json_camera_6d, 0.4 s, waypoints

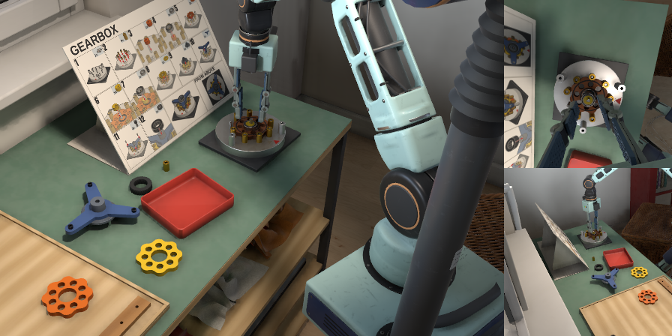R -3 -132 1447, -4 77 63, 98 16 -13, 40. Base. Camera 903, 4 -77 -63
{"arm": {"position": [-0.003, -0.132, 1.447], "rotation": [0.199, -0.614, 0.764, 0.979, 0.157, -0.129], "gripper": 0.040}, "base": [0.000, 0.000, 0.000]}

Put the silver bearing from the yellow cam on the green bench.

{"arm": {"position": [-0.004, -0.114, 1.461], "rotation": [0.201, -0.614, 0.763, 0.979, 0.159, -0.130], "gripper": 0.040}, "base": [0.000, 0.000, 0.000]}
